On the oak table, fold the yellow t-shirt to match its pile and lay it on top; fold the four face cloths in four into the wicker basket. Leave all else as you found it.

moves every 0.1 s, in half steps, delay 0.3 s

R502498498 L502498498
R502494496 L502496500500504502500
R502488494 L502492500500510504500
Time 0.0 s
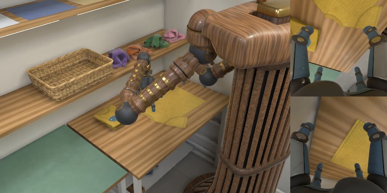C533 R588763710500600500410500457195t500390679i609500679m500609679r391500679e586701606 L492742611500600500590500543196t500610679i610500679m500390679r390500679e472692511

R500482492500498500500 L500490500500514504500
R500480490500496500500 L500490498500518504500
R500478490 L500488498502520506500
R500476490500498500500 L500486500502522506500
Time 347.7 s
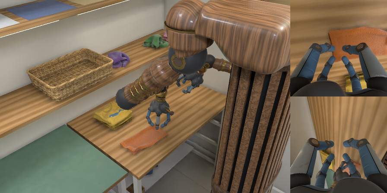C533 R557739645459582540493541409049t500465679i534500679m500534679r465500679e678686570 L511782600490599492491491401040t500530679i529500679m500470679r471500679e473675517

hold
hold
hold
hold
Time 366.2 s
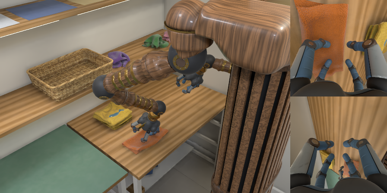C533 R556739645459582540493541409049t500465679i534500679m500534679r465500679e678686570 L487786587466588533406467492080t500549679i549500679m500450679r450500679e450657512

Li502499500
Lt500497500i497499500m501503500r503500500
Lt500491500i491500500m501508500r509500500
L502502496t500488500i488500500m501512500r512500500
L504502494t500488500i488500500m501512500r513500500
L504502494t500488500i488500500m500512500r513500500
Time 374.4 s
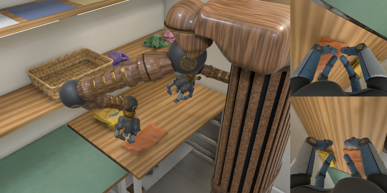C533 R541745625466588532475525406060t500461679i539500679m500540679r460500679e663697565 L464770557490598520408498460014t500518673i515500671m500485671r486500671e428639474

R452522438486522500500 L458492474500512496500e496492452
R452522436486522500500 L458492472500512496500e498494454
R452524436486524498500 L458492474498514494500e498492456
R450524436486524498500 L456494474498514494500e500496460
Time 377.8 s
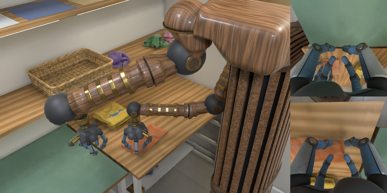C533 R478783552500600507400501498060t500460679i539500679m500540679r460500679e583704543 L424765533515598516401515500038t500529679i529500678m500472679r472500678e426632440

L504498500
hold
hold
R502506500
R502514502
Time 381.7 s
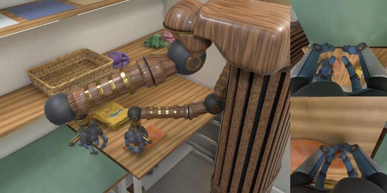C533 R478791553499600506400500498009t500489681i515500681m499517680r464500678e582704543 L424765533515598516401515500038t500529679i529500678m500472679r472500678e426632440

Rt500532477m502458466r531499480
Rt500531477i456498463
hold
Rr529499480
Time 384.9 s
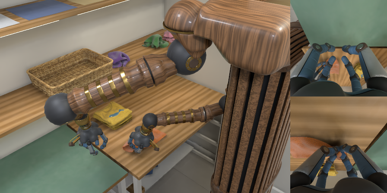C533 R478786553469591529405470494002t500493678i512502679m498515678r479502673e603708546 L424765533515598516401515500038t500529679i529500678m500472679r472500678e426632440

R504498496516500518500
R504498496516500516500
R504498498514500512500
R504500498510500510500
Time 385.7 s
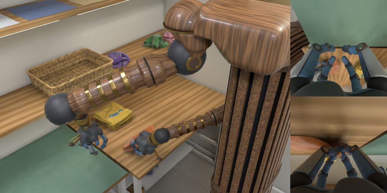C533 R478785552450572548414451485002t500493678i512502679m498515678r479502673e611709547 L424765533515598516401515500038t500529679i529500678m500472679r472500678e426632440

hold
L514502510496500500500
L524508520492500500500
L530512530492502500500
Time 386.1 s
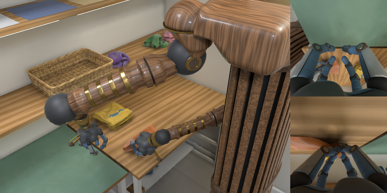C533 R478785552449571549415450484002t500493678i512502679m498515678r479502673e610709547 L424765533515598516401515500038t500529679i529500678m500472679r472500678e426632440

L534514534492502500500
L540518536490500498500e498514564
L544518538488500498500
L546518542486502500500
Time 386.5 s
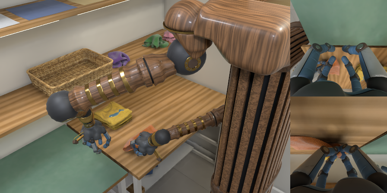C533 R478785552450571549415450484002t500493678i512502679m498515678r479502673e611709547 L429767537515598511401515500038t500529679i529500678m500472679r472500678e426633446

L546520544486502500500
L548522544488500500500
L548520544488500500500
L546518542488502500500e518520580
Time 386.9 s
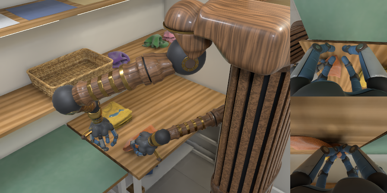C533 R478785552450571549415450484002t500493678i512502679m498515678r479502673e610709547 L438772546516599501401516499038t500529679i529500678m500472679r472500678e426637461

L544520540488502500500e520518578
L540518538488500500500e524522570
L538514534490500500500e526522560
L532512528492502500500e524518550
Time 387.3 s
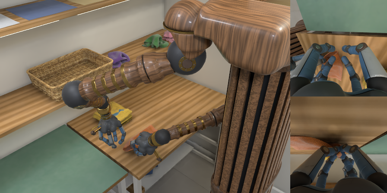C533 R478785552450571549415450484002t500493678i512502679m498515678r479502673e610709547 L448777555517598492401517498038t500529679i529500678m500472679r472500678e429642477

L524510522494502500500e520514542
L516506512
hold
hold
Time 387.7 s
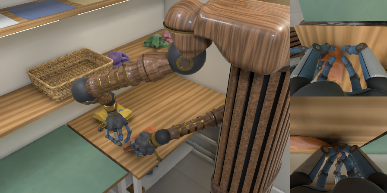C533 R478785552450571549415450484002t500493678i512502679m498515678r479502673e610709547 L455780562517597484402517497038t500529679i529500678m500472679r472500678e434646491

hold
R504498500502500502500 L504496498498492498500
L506496498496484496500
R504500500504500502500 L508498496496482494500
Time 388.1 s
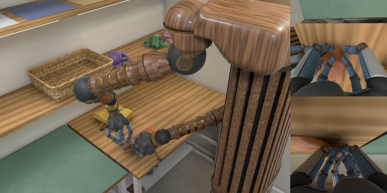C533 R478785552450571549415450484002t500493678i512502679m498515678r479502673e610709547 L456781563517597483402517497038t500529679i529500678m500472679r472500678e435647493

R502500500504500504500 L508500496496480494500
R504498498504500504500 L508502494496480494500
R504498498504500504500 L510504494496482494500
R504500500504500504500 L512512494496486494500
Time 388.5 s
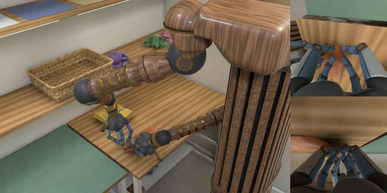C533 R478785552449569551415450483002t500493678i512502679m498515678r479502673e611709547 L457781562523596483403520486038t500529679i529500678m500472679r472500678e436648492

R504500500504500504500 L510518494496490496500e512516506
R504500500504498504500 L510524496498494498500e514518508
R504500498 L510528498500496500500e516522508
R504500498502500504500 L510528496e516520508
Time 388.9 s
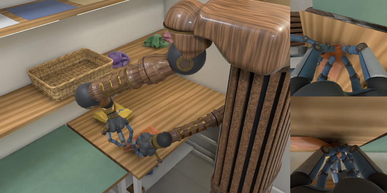C533 R479785552447567552417448482002t500493678i512502679m498515678r479502673e611709547 L459783561529594483407524473038t500529679i529500678m500472679r472500678e437652490

L506524496e514516510
L506514498
L502504500
hold
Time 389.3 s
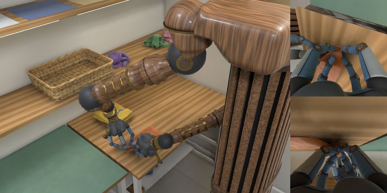C533 R479785552445564553418446481002t500493678i512502679m498515678r479502673e612709547 L461789560530594483408525470038t500529679i529500678m500472679r472500678e440656491

hold
Lt500499501i498500500m500502500r502500500
Lt500497501i496500500m500505500r504500500
L504500500t500497501
Lt500496501i495500500m500505500r504500500
Lt500496500i495500500m500505500r505500500
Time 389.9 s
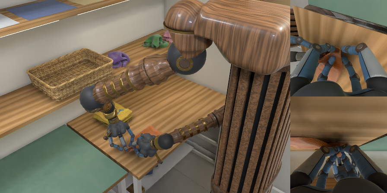C533 R479785552445564553418446481002t500493678i512502679m498515678r479502673e611709547 L461790560530594483408524470035t500526678i528500679m500472679r472500679e441657492

Lt500496500m500505500
Lt500495500i495500500m500506500r505500500
Li495500500m499506499r505500500
Lt500496500i495500500m499507499r505500500
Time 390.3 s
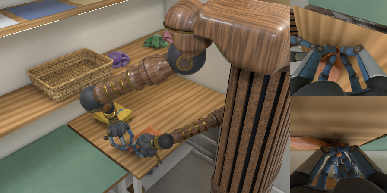C533 R479785552445565553418446481002t500493678i512502679m498515678r479502673e611709547 L461790560530594484408524470024t500521679i523500679m501477679r477500679e441657492

Lt500495500i495500500m499507499r506500500
Lt500495500i494500500m499507499r507500499
Lt500495500i494500499m499503498r507500499
Lt500494500i493501499r508500499
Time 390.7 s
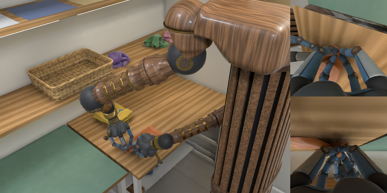C533 R479785552445565553418446481002t500493678i512502679m498515678r479502673e611709547 L461790560530594484408525470015t500516679i518500679m501481680r481500680e441657492

Lt500494499i497501498r507500499
Lt500496499r507500499
Lt500498498i497502498r509500501
Lr509500500
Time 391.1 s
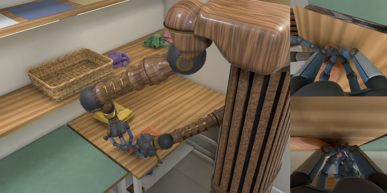C533 R479785552445565553418446481002t500493678i512502679m498515678r479502673e611709547 L461790560530594484408525470011t500512681i516498681m500482680r487500680e441657492

Lt500496498i495502498m500503499r509500498
Lt500483491i479501487m500519489r521501483
Lt500472482i464501474m500534476r536501468
Lt500470479i460502469m500536472r539502463
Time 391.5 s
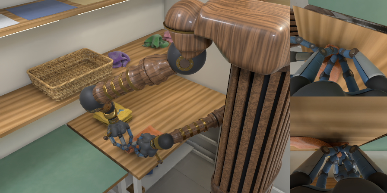C533 R479785552445564553418446481002t500493678i512502679m498515678r479502673e612709547 L461790560530594484408524470011t500513680i517499681m500483679r492499683e441657492

Lt500477485i468502477m501528480r533502473
L504500500t500478486i470502479m501527482r532502475
Lt500475483i466502475m501531478r536502471
Lt500478486i469502479m501527482r532502475
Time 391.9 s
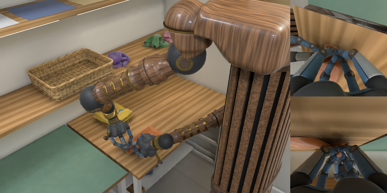C533 R479785552445564553418446481002t500493678i512502679m498515678r479502673e612709547 L461790560530594484408524471003t500509679i514498679m499486677r493498680e441657492

Lt500475483i466502475m501531478r536502471
L504502500t500473481i462502471m501535474r539502467
Lt500470478i459502467m501538470r543502462
Lt500469476i457502464m501540468r544502459
hold
L504502500
Lt500469477i457502465
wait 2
R506492504500496500500 L506492502
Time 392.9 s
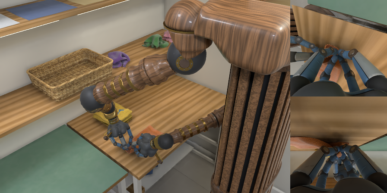C533 R479785552445564553418446481002t500493678i512502679m498515678r479502673e611709547 L461791560530594484408524471003t500509679i514498679m499486677r493498680e441657492

R510484508500490498500 L510482506500498500500
R512480512500486498500 L512474510500496500500
R514478512498486498500 L514470512500496500500t500474482i463502472m501534475r538502468
R516474514498484498500e536498526 L516466512500496500500t500479486i470502479m501527482r531502476
R516472516498482498500e538498530 L516464512500494500500t500485491i478502487m501519489r523502484
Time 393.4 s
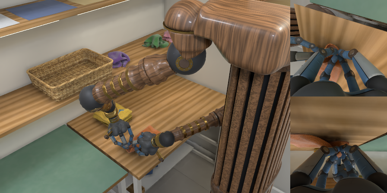C533 R480783553444565550418447477002t500493678i512502679m498515678r479502673e614709549 L462788561530594484408525470003t500508678i514498679m499486677r493498680e440656492

R514472516498480498500 L514462514500494500500
R516474518498480496500 L514462514500496500500e490478506
R516476516498482496500 L514464512500496500500e490480508
R514476514498484498500 L514468510500496500500e492484504
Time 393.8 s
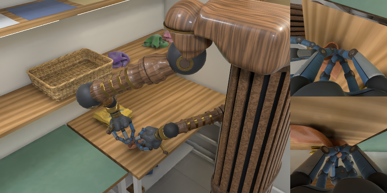C533 R483778556439568541421448468002t500493678i512502679m498515678r479502673e622709554 L465781564531594485409524466004t500509679i514498679m499486677r493498680e438653491

R512478510498486498500 L514474508500496498500
R510484508500490498500 L510478506
R506492504500494500500 L504486502
L502494500
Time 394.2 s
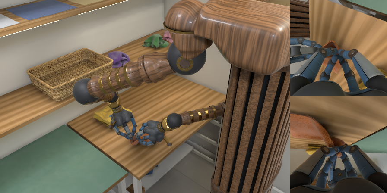C533 R485773559436570532424450459002t500493678i512503679m498515678r479501673e630708559 L468774566531594486410524463004t500509679i514498679m499486677r493498680e435648491

hold
hold
hold
R506490504502496498500 L506490502500496500500
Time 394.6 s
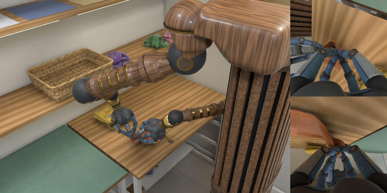C533 R486771559436571529425450456002t500493678i512503679m497515678r479501673e633707560 L468772567532594486411525463004t500509679i514498679m499486677r493498680e435647491

R512480508502492498500 L510482504502492498500
R516474508502490496500 L510476504502492498500
R516472510502490496500 L512472504502490498500
R518470512502490496500 L514470504502488498500
R520468514502488496500m503457465 L516468504502488496500e490486486
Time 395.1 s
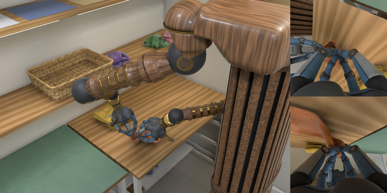C533 R487770560436571528426451454002t500493678i512503679m497515678r479501673e634707561 L469770568533594488412526460004t500509679i514498679m499486677r493498680e434646490

R520466514502486494500 L516466504504488496500
R520464518504486494500 L516464504504486496500
R522462516504484494500 L518462504504484496500
R522462518504482494500 L518462502504482496500
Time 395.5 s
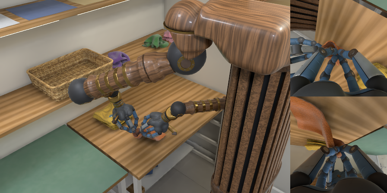C533 R491763563436573523429454447002t500493678i512503679m497515678r479501673e638705564 L472764569535593492416528454004t500509679i514498679m499486677r493498680e432644486

R522460518504480494500 L518460500506480496500
R522460518506478494500e514488532 L518460500506478494500e490490464
R522460520506476494500 L518460500506476494500
R520460520506476494500i457497464 L518460498506474496500
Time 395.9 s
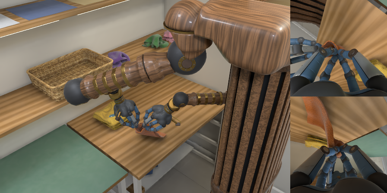C533 R495755567437576518433459437002t500493678i512503679m497515678r479501673e643703569 L475756570538593499423531445004t500509679i514498679m499486677r493498680e429642480

R520462520508474494500 L518462496508472496500
R518462518510470494500 L518462494508472496500
R516464518510468494500 L518466490508470496500
R514466518508468494500 L518468488508468498500e500500444
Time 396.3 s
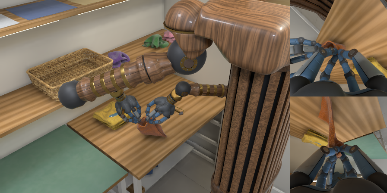C533 R500747571439578510444465425002t500493678i511503679m496515678r479500673e646701576 L479747570540591511435536433004t500509679i514498679m499486678r493498680e427639471

R512468518508468496500 L520468488510466498500e502502442
R510470516510468496500 L520470488510466498500e508512440
R508472516510468498500e490486544 L520472486510468498500
R506472514510468498500e492484542 L518474488508470498500
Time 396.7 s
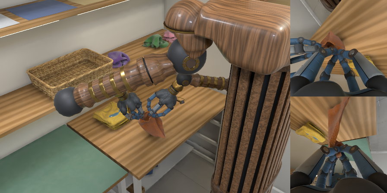C533 R503739575441581501462473412002t500494678i511503678m496515678r479499673e647698583 L482739569537589526453542423004t500509679i514498679m499486678r493498680e426639459

R506474514510470500500e488494518 L518476488508470500500
R504476512510472500500e488504498 L518478488508470502500
R504480510508474500500e486504500 L516480490508474502500
R502482508506476500500e484506496 L516482492506476502500t500483489i476502484m501521486r526502481
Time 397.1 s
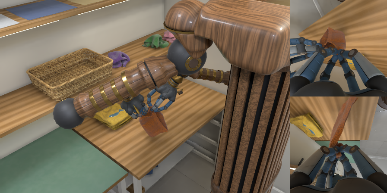C533 R505733578444582493484481403002t500494678i511504678m495515678r479499673e646695592 L486733567530586540474548416004t500509679i514498679m499486678r493498680e429643445

R502484508506478500500e484512486 L516484492506478502500t500484490i478502486m501519488r524502483
R502486508506482500500e486508492 L514486494504482502500
R502492504504490500500 L508490496502490500500r524502484
Lt500484491
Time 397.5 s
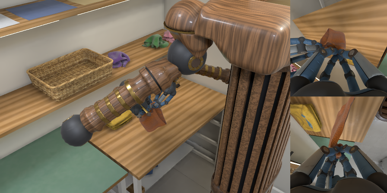C533 R505728580446583487504487401002t500494678i511504678m494515678r479498673e644696592 L489729565520584550491553416003t500509679i514498679m499486677r493498680e437653434

Rr529502481 L502500500
hold
hold
hold
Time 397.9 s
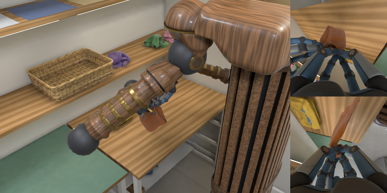C533 R505726581447584484513489401002t500494678i510504678m494515678r478498673e642696591 L490726565515583554498555416003t500509679i514498679m499486677r492498680e442658431

hold
hold
hold
hold
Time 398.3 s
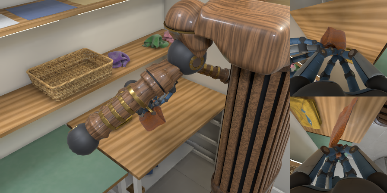C533 R505726581447583484513489401002t500494678i510504678m494515678r478498673e643696591 L490727565515583554498555416003t500509679i514498679m499486677r492497680e442658431

hold
hold
hold
hold
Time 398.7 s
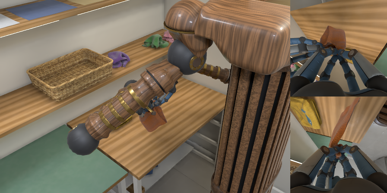C533 R505726581447583484513489401002t500494678i510504678m494515678r478498673e643696591 L490727565515583554498555416003t500509679i514498679m499486677r492497680e442658431

hold
hold
hold
hold
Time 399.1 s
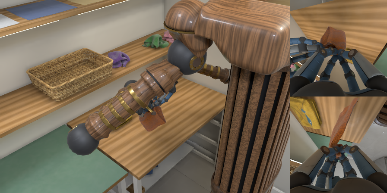C533 R505726581447583484513489401002t500494678i510504678m494515678r478498673e643696591 L490727565515583554498555416003t500509679i514498679m499486677r492497680e442658431

hold
hold
hold
hold
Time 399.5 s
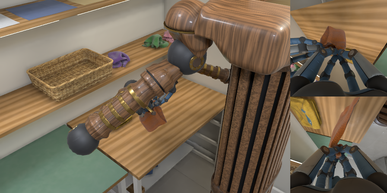C533 R505726581447583484513489401002t500494678i510504678m494515678r478498673e643696591 L490727565515583554498554416003t500509679i514498679m499486677r492497680e442658431

hold
hold
hold
hold
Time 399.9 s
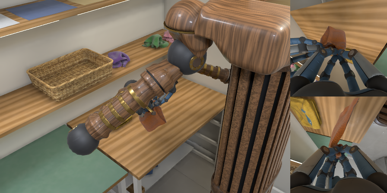C533 R505726581447583484513489401002t500494678i510504678m494515678r478498673e643696591 L490727565515583554498555416003t500509679i514498679m499486677r492497680e442658431

hold
Re496512478
Re492520456
Re488522452
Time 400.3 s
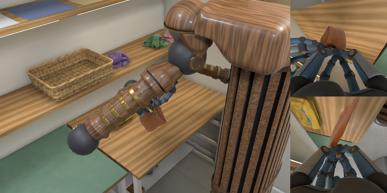C533 R505726581447583484513489401002t500494678i510504678m494515678r478498673e643696591 L490727565515583554498555416003t500509679i514498679m499486677r492497680e442658431

Re486520454
Re486518456
Re486516458
Re484516458
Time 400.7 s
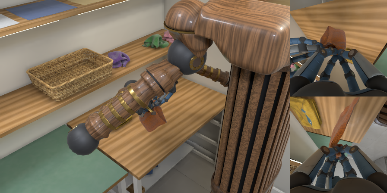C533 R505726581447583484513489401002t500494678i510504678m494515678r478498673e641699584 L490727565515583554498554416003t500509679i514498679m499486677r492497680e442658431

Re484514460
Re484512462 L502498500500498502500
Re484512464
Re484512466
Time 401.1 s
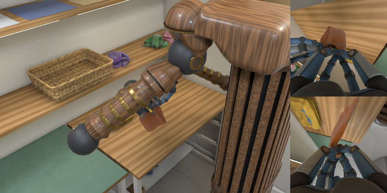C533 R505726581447583484513489401002t500494678i510504678m494515678r478498673e639703575 L490727565515583554498554416003t500509679i514498679m499486677r492497680e442658431

Re484510468
Re484508470
Re486506472
Re486506474 L504500498
